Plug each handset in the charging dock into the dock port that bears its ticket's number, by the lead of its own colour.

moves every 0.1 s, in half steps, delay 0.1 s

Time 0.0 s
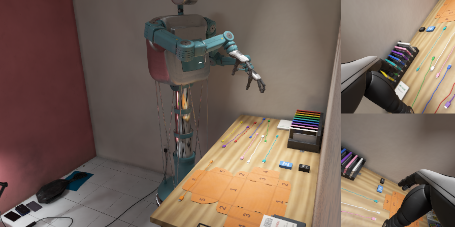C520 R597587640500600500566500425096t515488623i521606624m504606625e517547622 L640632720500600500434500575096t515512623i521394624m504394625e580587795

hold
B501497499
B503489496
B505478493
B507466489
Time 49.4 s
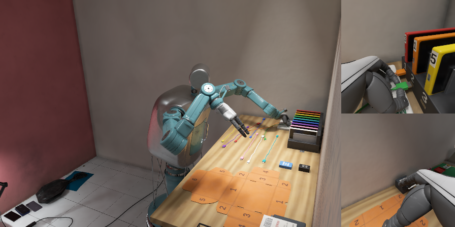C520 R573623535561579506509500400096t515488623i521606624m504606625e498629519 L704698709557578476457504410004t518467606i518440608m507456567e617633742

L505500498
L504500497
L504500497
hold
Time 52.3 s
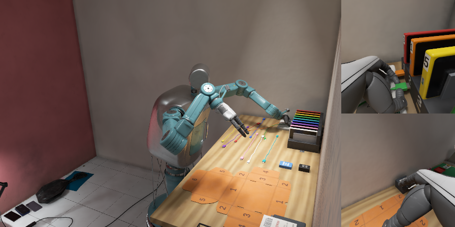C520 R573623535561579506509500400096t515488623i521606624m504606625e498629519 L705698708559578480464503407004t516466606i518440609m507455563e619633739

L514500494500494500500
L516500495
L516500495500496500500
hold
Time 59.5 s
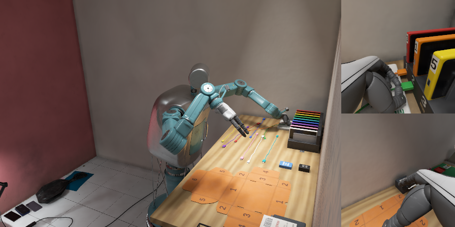C520 R573623536562579506509500400096t515488623i521606624m504606625e497629519 L704698709557579477463500407000t517461605i519448606m507457569e618633741

L505500496500514500500
L496502498498526499500m500500502
L496502498500520500500t500502501i499497501
L496502498t500504501i499494501m500500502
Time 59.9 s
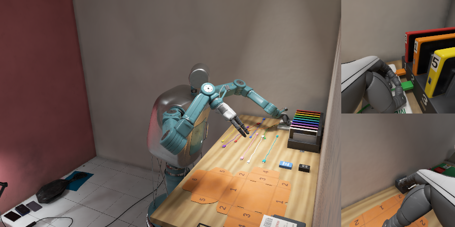C520 R573623535561579506509500400096t515488623i521606624m504606625e497629519 L704698709555579472455500411000t518462605i519447607m507457572e616633744

L498502499500502500500t500505501i499492501m500500502
Lt500505501i499493501m500500502
hold
L497498501t500503500
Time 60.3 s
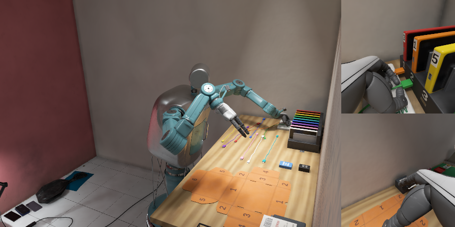C520 R573623535561579506509500400096t515488623i521606624m504606625e497629519 L703699709554579470451500413004t518467606i518439608m506457574e615633745

L488486505t500508501i499494500
L478470511t500507500
L466458518t500504500
L453454520500498500500
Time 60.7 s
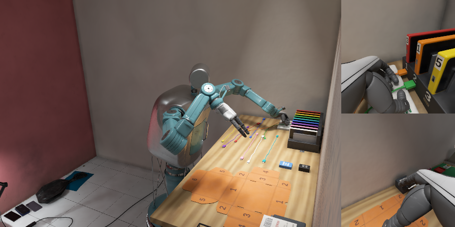C520 R573623535561579506509500400096t515488623i521606624m504606625e497629519 L701696710554579470452500413013t517473607i517434608m506457574e613633748

L441456521500486500500
L432464521500472500500
L430474517500460500500
L431484515502452501500
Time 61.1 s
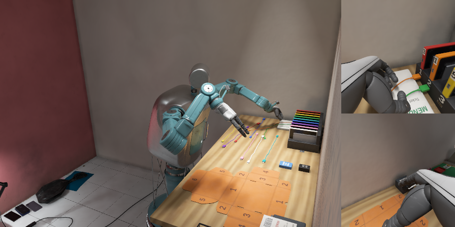C520 R573623535561579506509500400096t515488623i521606624m504606625e497629519 L689686714557578475461500408014t518473607i517432608m506457574e605633756

L432490514502448501500
L433496515500444500500
L434498513500444500500
L434500513499444502500e526488473
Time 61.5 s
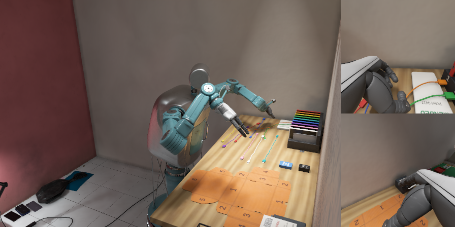C520 R573623535561579506509500400096t515488623i521606624m504606625e497629519 L675684719562578497496500400014t518473607i517432608m506457574e608632754

L434504513499446502500e524480472
L434506513501446503500e524462472
L435510515502448501500e522454467
L436510518502450501500e516462474
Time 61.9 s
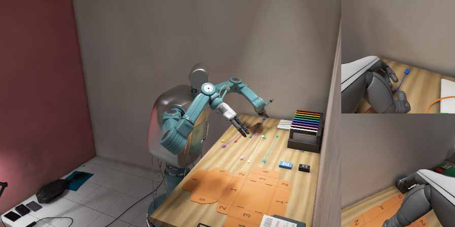C520 R573623535561579506509500400096t515488623i521606624m504606625e498629519 L660684722558579520534499406014t518473607i517432608m506457574e612628748

L436514518500458500500e507478486
L440522516500468500500e503496495
L449528511500482500500
L459532510
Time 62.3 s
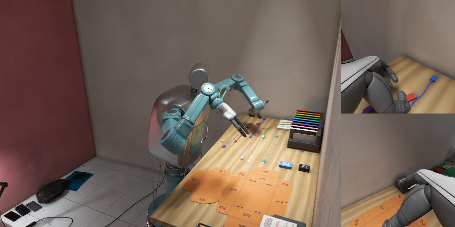C520 R573624535561579506509500400096t515488623i521606624m504606625e497629519 L647687726550578537560499420014t518473607i517432608m506457574e614623746

L477522506
hold
hold
hold
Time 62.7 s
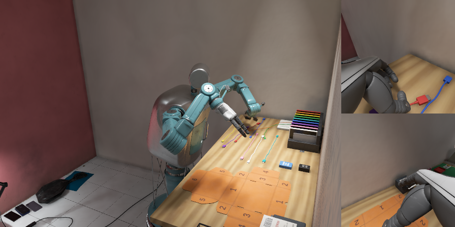C520 R573623535561579506509500400096t515488623i521606624m504606625e497629519 L641692727549578538562499422014t518473607i517432608m506457574e613625747

L522512505
L544526507499502502500e508512493
L547532509e510518490
L541532508502504501500e510518490
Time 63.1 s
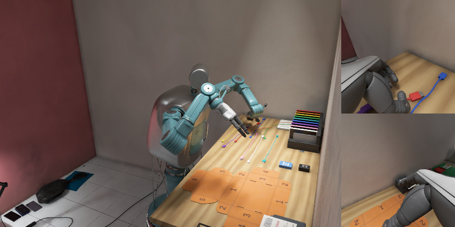C520 R573624535561579506509500400096t515488623i521606624m504606625e498629519 L647696728548579538562500421014t518473607i517432608m506457574e614626746

L530528507e508516489
L520526504e507516490
L512518502e506508494
L507512499
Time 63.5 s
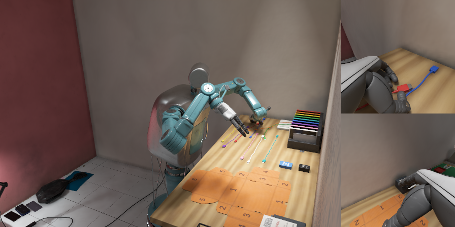C520 R573623536561579506509500400096t515488623i521606624m504606625e497628519 L653701730548579538561501421014t518473607i517432608m506457574e616630743

L503504499498500499500
hold
hold
Lt500497500i501503500
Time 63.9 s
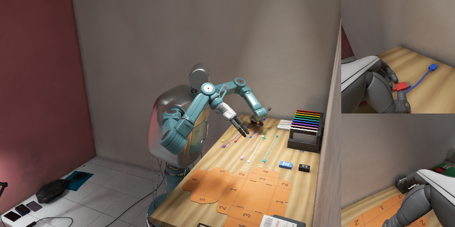C520 R573623535561579506509500400096t515488623i521606624m504606625e497629519 L653702730549579537561500421014t518473606i517432608m506457574e617630743

Lt500495500i501505500
Li501505500
Li500505500
Li500505500
Lt500499500i500505500
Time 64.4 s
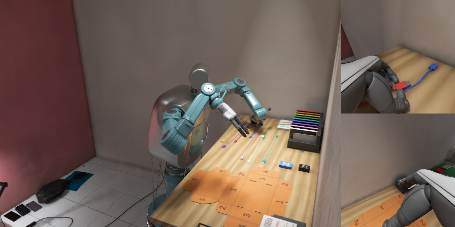C520 R573623535561579506509500400096t515488623i521606624m504606625e497629519 L653702730549579537561500421007t518469606i518437608m506457574e617630743

Lt500498500i500501500
Lt500500499i501503498
Lt500497498i501505497m500500497
Li501505498
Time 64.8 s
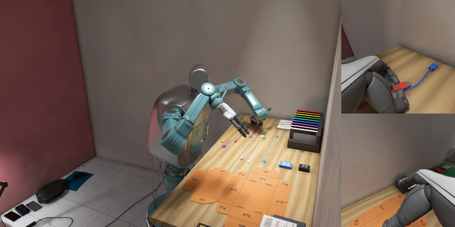C520 R573623535561579506509500400096t515488623i521606624m504606625e497629519 L653702730549579537561500421005t518468606i518440608m506457574e617630743

Lm500500497
Lm500500497
Lt500497499i501505498m500500497
Lm500500497
